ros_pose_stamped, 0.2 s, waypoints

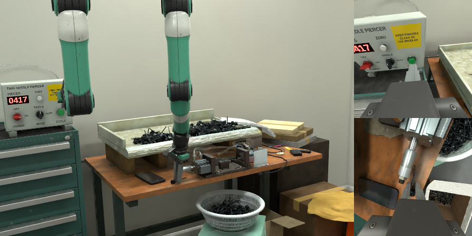R 153 -285 19, 26 -6 -96, -96 -7 -26, 13. L 443 88 360, 89 -16 -42, -18 -98 0, 0. Base. Camera -1148 668 587, 79 -58 -18, -60 -80 -4
right_pose: {position: {x: 0.1529, y: -0.2846, z: 0.0195}, orientation: {x: -0.723, y: 0.677, z: -0.119, w: 0.067}}
right_gripper: {position: 0.0130}
left_pose: {position: {x: 0.4425, y: 0.0877, z: 0.3603}, orientation: {x: 0.840, y: -0.075, z: 0.535, w: 0.047}}
left_gripper: {position: 0.0000}
base: {forward: 0.0000, left: 0.0000, turn_left: 0.000}

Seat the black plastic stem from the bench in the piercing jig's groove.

right_pose: {position: {x: 0.1522, y: -0.2852, z: 0.0195}, orientation: {x: -0.723, y: 0.677, z: -0.119, w: 0.066}}
right_gripper: {position: 0.0090}
left_pose: {position: {x: 0.4426, y: 0.0877, z: 0.3609}, orientation: {x: 0.844, y: -0.072, z: 0.530, w: 0.046}}
base: {forward: 0.0000, left: 0.0001, turn_left: 0.001}
